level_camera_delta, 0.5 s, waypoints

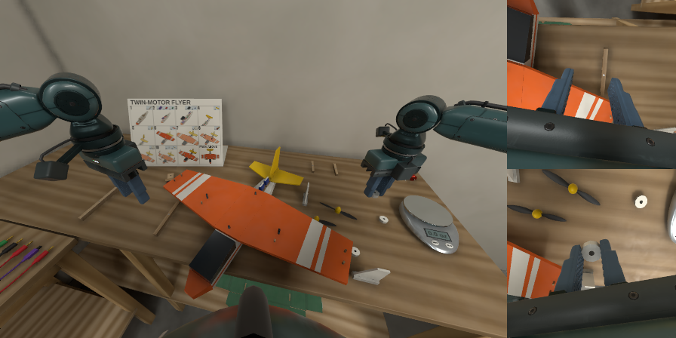R 323 331 328, 1 100 0, 99 -1 11, 22. L -268 284 274, 1 100 1, -91 0 41, 45. Base. Head 0 38. Camera 494, 0 62 79, 100 0 0

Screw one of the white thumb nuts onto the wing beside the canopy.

R449452444499477499495 L500500500 B500500500
